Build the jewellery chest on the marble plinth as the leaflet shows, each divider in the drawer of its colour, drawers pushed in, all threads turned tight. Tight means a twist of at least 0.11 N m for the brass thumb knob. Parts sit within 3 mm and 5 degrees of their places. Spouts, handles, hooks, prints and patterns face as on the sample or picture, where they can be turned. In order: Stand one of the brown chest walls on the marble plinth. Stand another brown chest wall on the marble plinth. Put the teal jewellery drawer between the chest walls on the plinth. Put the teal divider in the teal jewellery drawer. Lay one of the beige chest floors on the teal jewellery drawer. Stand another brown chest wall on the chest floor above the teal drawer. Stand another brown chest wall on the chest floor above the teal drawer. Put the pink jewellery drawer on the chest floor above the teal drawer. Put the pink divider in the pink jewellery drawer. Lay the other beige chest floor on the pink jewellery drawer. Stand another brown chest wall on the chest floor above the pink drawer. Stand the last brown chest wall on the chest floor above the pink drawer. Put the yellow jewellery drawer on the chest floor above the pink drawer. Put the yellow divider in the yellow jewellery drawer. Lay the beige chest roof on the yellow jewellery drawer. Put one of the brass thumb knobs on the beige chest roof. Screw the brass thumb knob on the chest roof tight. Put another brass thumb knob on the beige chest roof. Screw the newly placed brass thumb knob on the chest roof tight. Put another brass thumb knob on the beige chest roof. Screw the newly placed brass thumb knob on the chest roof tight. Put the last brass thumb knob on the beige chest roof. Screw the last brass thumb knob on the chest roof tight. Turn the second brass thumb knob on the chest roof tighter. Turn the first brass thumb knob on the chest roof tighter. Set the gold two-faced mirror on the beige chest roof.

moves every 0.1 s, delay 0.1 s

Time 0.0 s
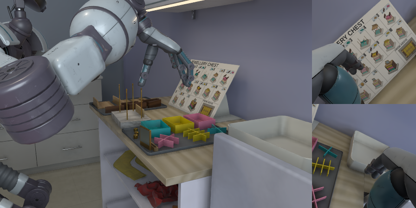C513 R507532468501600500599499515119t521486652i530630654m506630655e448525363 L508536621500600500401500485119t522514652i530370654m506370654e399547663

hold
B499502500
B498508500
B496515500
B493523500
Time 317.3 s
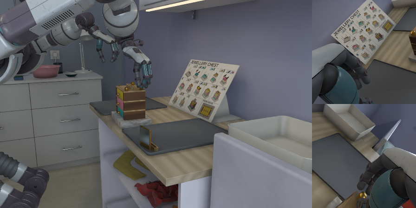C513 R483549559500600495568496427016t521541652i534577653m509577654e461456478 L432530650506600499401506508028t522466653i534417655m509418654e307518700

R498500497501442501500t500497501i500501501m500501500e506532428
R499501497501442501500i500502501e504541421
R501501496501443500500
R500500497501445500500t501499500e487526429
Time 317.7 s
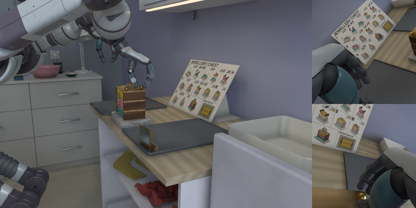C513 R483549558504600495599496510020t521538653i534578655m509578654e461467446 L433530649506600499401506508028t522466653i534417655m509418654e307518700

R499499498502447500500
R500500498502452500500e484522447
R501500498502457501500
R502500498502461501500
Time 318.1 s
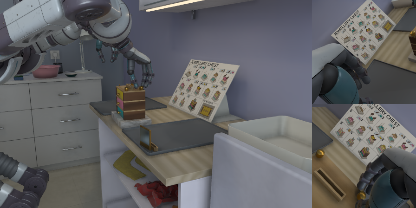C513 R483549558507600498576496565021t521537653i534579655m509578654e456474429 L432529650506600499401506508028t522466653i534417655m509418654e307518700

R502500499502464501500e493516478
R502501499501466501500
R502500500501467501500
R502501499501468501500e507536495
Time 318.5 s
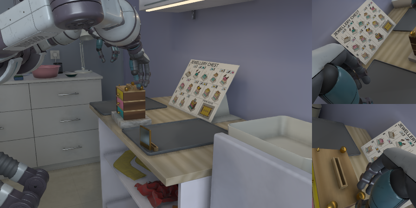C513 R483549557507600502535496594021t521537653i534579655m509578654e453479420 L432529650506600500401506508028t522466653i534417655m509418654e307518700

R502501499500468501500
R502502499500466502500
R502500500500463502500
R501500501500461502500
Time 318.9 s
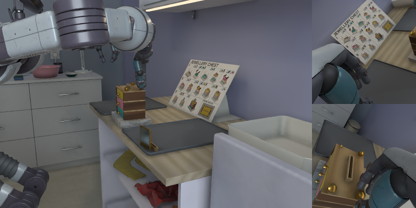C513 R484549557506600505489496599021t522537653i534579655m509578654e457492419 L432529650506600500400506508028t522466653i534417655m509418654e307518700

R501500502500456501500e521526534
R502501502499450501500
R502501502499446501500e524514553
R501501503499443501500
